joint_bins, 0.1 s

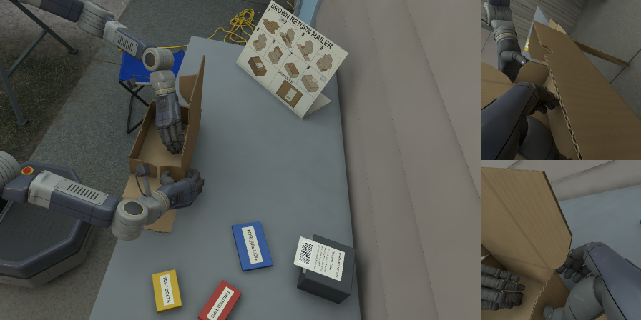R joints 18 61 -33 22 97 -67 -21, 680 -115 870, -21 84 -51, 97 25 0, 50, tips 15 13 124, 21 78 125, 4 78 125, -12 79 122, -28 81 109. L joints 24 58 -68 62 77 -52 -75, 633 39 834, 46 -3 -89, -1 100 -4, 89, tips 9 6 124, 16 -98 125, 4 -98 125, -12 -98 122, -28 -99 105. Torso joints 539. Base. Camera 793 -675 1663, 4 63 -77, 98 12 15

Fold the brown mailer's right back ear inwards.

130 125 128 134 127 130 132 91 128 132 128 128 123 128 128 123 128 128 123 128 128 124 128 128 128 128 128 128 128 128 231 128 128 128 128 128 128 128 128 128 128 128 128 128 128 128 128 128 128 128
